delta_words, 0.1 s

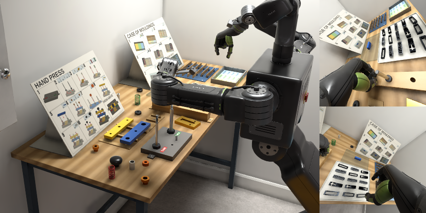R 302 597 1810, 0 100 -1, -69 1 72, 27, tips 15 18 125, 15 76 126, 7 44 74, -10 40 66, -21 39 60. L 56 770 1673, -1 100 0, 8 0 -100, 0, tips 16 -42 123, 21 -58 125, 4 -49 125, -13 -48 122, -28 -50 110. Base. Camera 828, 1 43 90, 100 -2 0

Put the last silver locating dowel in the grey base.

R right 0 open 1t501500500i500500500m499500499r500500499l501500499 L up 13 open 1t500498500i500503499m500501499r500500500l500499500 B500500500
